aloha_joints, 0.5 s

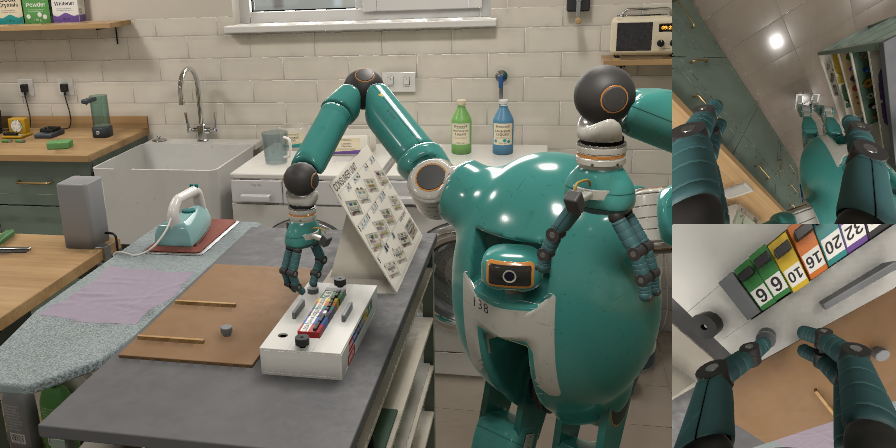R joints 55 136 -69 137 107 -58 17, 208 -459 977, 1 -2 -100, 100 -1 1, 29, tips 0 -23 145, 12 22 147, -12 23 147. L joints 118 81 -73 92 -63 113 -46, 410 305 1240, 0 0 -100, 0 -100 0, 126, tips 0 75 145, 12 -74 147, -12 -74 147. Torso joints 481. Base. Camera 1363 771 1647, -68 -67 -30, -69 72 -5
[2.063, 1.407, -1.267, 1.608, -1.098, 1.978, -0.806, 1.00, 0.000, 0.075, 0.145, 0.012, -0.074, 0.147, -0.012, -0.074, 0.147, 0.963, 2.366, -1.201, 2.393, 1.874, -1.008, 0.296, 0.23, 0.000, -0.023, 0.145, 0.012, 0.022, 0.147, -0.012, 0.023, 0.147, 0.481, 0.000, 0.000, 0.000]

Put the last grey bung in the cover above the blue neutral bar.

[2.064, 1.408, -1.266, 1.609, -1.098, 1.979, -0.806, 1.00, 0.000, 0.075, 0.145, 0.012, -0.074, 0.147, -0.012, -0.074, 0.147, 0.973, 2.377, -1.192, 2.390, 1.889, -1.017, 0.282, 0.24, 0.000, -0.025, 0.146, 0.012, 0.024, 0.147, -0.012, 0.024, 0.147, 0.481, 0.000, 0.000, 0.000]
